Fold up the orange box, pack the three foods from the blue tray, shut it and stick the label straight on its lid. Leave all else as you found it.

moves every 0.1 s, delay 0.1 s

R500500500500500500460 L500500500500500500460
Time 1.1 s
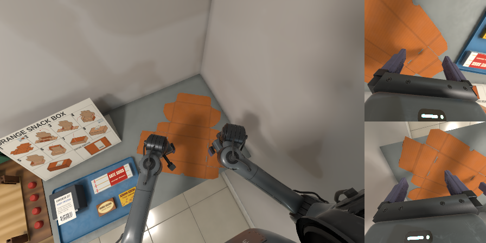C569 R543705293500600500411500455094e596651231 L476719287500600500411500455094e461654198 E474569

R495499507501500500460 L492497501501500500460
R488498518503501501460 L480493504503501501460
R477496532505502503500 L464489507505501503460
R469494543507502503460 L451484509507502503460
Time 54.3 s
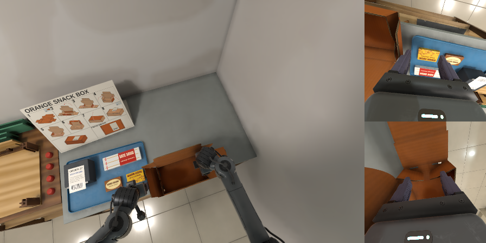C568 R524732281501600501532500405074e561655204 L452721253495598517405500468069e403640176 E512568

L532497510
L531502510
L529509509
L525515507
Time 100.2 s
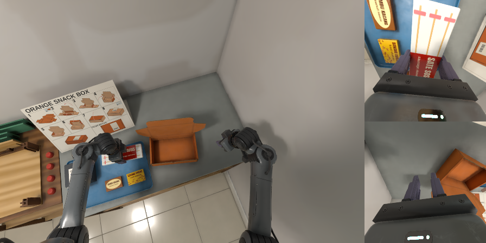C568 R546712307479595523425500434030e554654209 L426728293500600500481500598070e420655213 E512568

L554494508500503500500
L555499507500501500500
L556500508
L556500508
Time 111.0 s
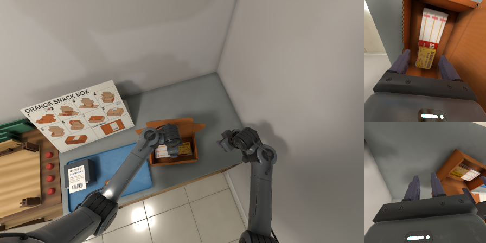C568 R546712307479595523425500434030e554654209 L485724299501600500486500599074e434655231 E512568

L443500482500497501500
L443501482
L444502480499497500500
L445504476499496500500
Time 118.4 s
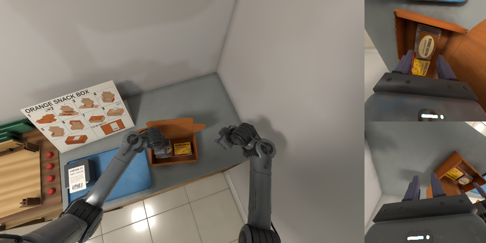C568 R543709309480596521440505420030e554653214 L476726301513599507484496599056e425655226 E512568

R489490510501481495500 L487485500510492476500
R490490509501481495500 L484484500511493476492
R490491508502481496500 L474480501510494479500e485495469
R489491509502481496500 L463475502508494483500
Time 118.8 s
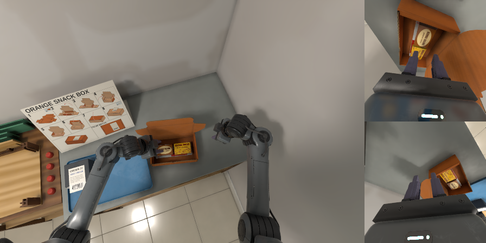C568 R538704313481597517466509406030e553650223 L471717300544586525470488595035e418654209 E512568

R489490510501482496500 L455473502504497490500
R488490511501482496500e494491518 L450474504501499496500
R485491514501482496500e496490519 L455477517e465490518
R483492516501483496500 L465484527e464489530
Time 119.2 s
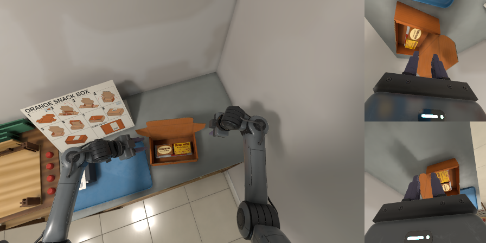C568 R533700318483597514495513401030e552647231 L451705301556576534463487592035e408651204 E512568

R484494518501490497500 L479491532
R487498515 L492497529
R493500507 L499500516
R498500502500500500500
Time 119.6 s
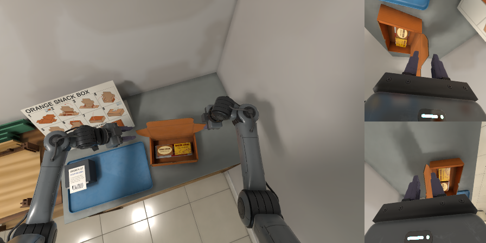C568 R526698325485598512511514402030e553642239 L441701314556575533463487592035e398648217 E512568

hold
hold
hold
hold
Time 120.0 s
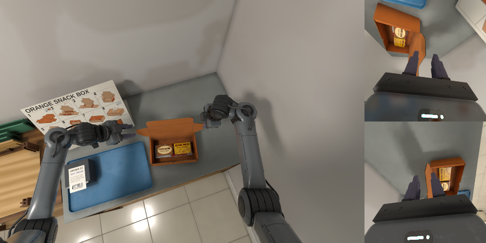C568 R525698325485598512512514402030e553641240 L441701315556576533463487592035e398648218 E512568

R498513501 L508510504500500500494
R496524501500500500489 L515519506500500500484
R499523497 L516519498
R499516492500500500484 L511514488500500501479
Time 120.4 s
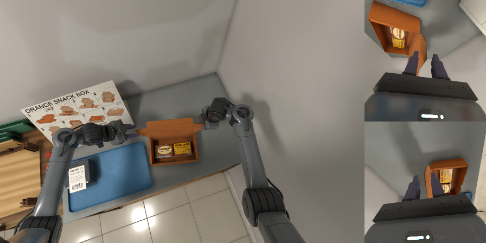C568 R525704325485598512511514402030e556641240 L445706316557575533463487592035e400649220 E512568

R499509489 L507508483
R500503491500500500480 L504503485500500500476
R501501495 L502501492
L500500499
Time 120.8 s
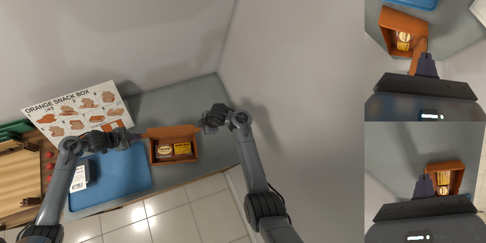C568 R524708321485598512511514402002e557643237 L448709310556576533463487592003e402650214 E512568

hold
hold
Le489496501
Le476489503
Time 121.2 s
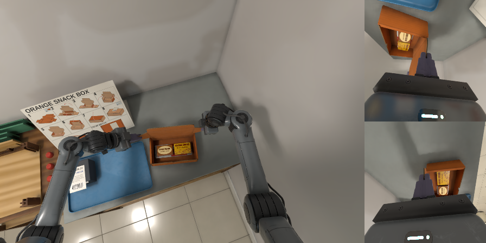C568 R525708321485598512511513402002e557643236 L448709310556576533463487592002e402650214 E512568

Le470485505
Le470484507
Le472484509
Le473482510
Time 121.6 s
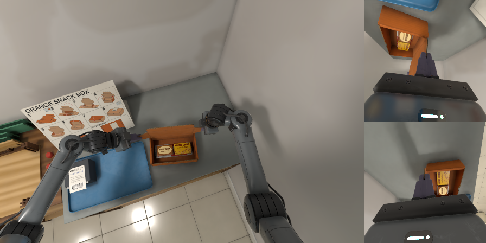C568 R525708321485598512511513402002e557643237 L448709310556576533463487592002e390644216 E512568

Le475481512
R500501498501503501500 L500500499500497500500e480484507
R500501496501509502500 L501500498500492499500e490492494
R499501493500516503500 L503501494500486498500
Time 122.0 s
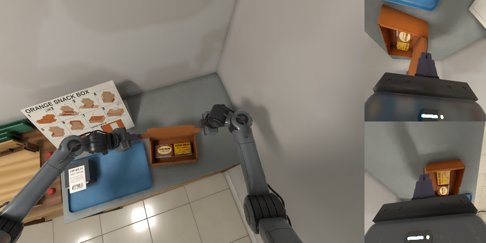C568 R525708321485598513507514401002e557644236 L448709310555576535460487591002e379637220 E512568

R499502490500523504500 L505501493500480497500
R497502489500527504500 L506501492500477496500
R496502488500529504500 L507502492500476496500
R495502489500529504500 L508501493501476496500
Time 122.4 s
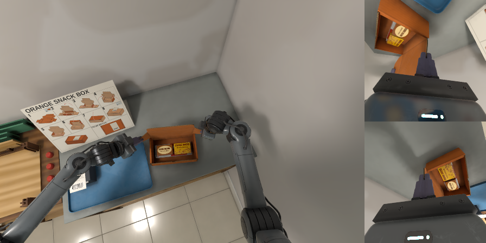C568 R524709317486597517471513405002e555649227 L450710307545573551434489574002e383639208 E512568

R494502490500528505500 L509501494500476496500
R493502491500528505500 L509501495500476496500
R492502492500528504500 L509501496500476496500
R491501492500529504500 L510501496500477496500
